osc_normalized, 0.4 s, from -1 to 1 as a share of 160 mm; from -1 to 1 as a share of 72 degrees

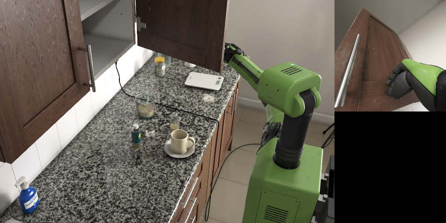R 470 -482 574, 36 93 -5, 53 -16 83, 8, tips 15 36 124, 21 59 126, 4 58 126, -13 59 122. Camera 75 793 1202, 30 -76 -57, -93 -37 1

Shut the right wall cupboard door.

[0.153, 0.452, 0.004, -0.007, -0.065, 0.009, 0.83, 0.000, 0.000, 0.000, 0.000, 0.000, 0.000, 0.000, 0.000, 0.000, 0.000, 0.000, 0.000]
